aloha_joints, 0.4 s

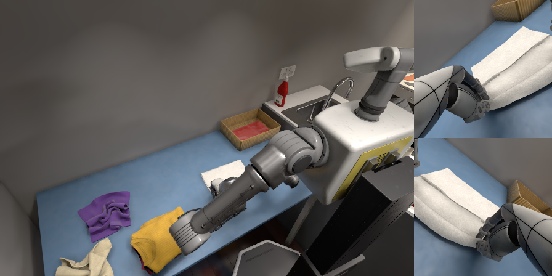R joints 43 17 -108 109 -1 -92 115, 360 56 43, -1 0 -100, 100 9 -1, 1, tips 18 45 132, 24 62 136, 6 63 135, -11 57 131. L joints -4 58 -63 122 -20 -59 87, 349 276 44, -1 -1 -100, -100 -3 1, 0, tips 19 -49 131, 24 -65 135, 6 -65 135, -11 -61 132. Torso joints 906. Base. Camera -290 688 1081, 68 -33 -66, -40 -92 5
[-0.076, 1.005, -1.103, 2.127, -0.349, -1.024, 1.516, 0.00, 0.019, -0.049, 0.131, 0.024, -0.065, 0.135, 0.006, -0.065, 0.135, -0.011, -0.061, 0.132, 0.742, 0.292, -1.887, 1.897, -0.017, -1.603, 2.008, 0.01, 0.018, 0.045, 0.132, 0.024, 0.062, 0.136, 0.006, 0.063, 0.135, -0.011, 0.057, 0.131, 0.906, 0.000, 0.000, 0.000]

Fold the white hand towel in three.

[0.034, 1.032, -1.103, 2.184, -0.162, -1.100, 1.449, 0.00, 0.020, -0.062, 0.125, 0.023, -0.052, 0.130, 0.006, -0.059, 0.132, -0.011, -0.061, 0.132, 0.807, 0.318, -1.812, 1.930, 0.106, -1.581, 1.954, 0.00, 0.020, 0.064, 0.124, 0.022, 0.047, 0.129, 0.006, 0.055, 0.132, -0.011, 0.057, 0.131, 0.905, 0.000, 0.000, 0.000]
